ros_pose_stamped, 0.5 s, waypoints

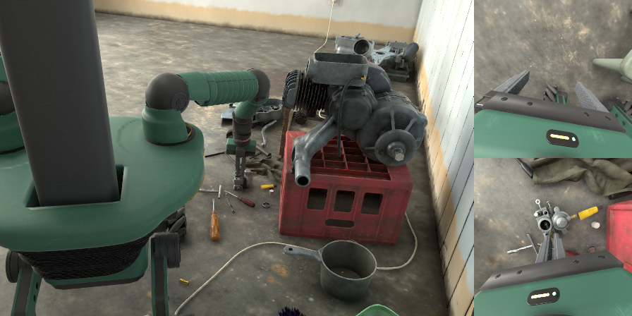R 475 -467 85, 3 -1 -100, -26 -97 0, 7. L 389 224 260, 0 0 -100, 0 -100 0, 110. Base. Camera -936 -197 1036, 84 -15 -52, -16 -99 3
right_pose: {position: {x: 0.4747, y: -0.4669, z: 0.0846}, orientation: {x: 0.991, y: -0.129, z: 0.016, w: 0.003}}
right_gripper: {position: 0.0075}
left_pose: {position: {x: 0.3894, y: 0.2240, z: 0.2600}, orientation: {x: -1.000, y: 0.000, z: 0.001, w: 0.000}}
left_gripper: {position: 0.1100}
base: {forward: 0.0000, left: 0.0000, turn_left: 0.000}

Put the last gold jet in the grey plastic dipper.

right_pose: {position: {x: 0.4433, y: -0.4468, z: 0.1347}, orientation: {x: 0.985, y: -0.170, z: 0.014, w: 0.001}}
right_gripper: {position: 0.0000}
left_pose: {position: {x: 0.3894, y: 0.2241, z: 0.2598}, orientation: {x: -1.000, y: 0.000, z: 0.001, w: 0.000}}
